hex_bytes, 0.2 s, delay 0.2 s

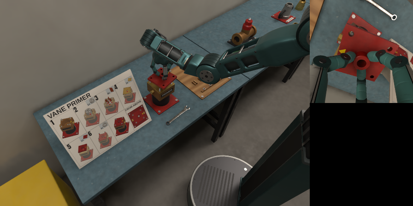R 24 741 763, 0 100 -1, -75 -1 -67, 25, tips 0 -21 152, 18 11 152, -18 10 152. Base. Camera 950, -2 78 62, 100 2 0

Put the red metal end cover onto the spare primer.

7E17F384D806805896EED800800800800800800800800800800800800
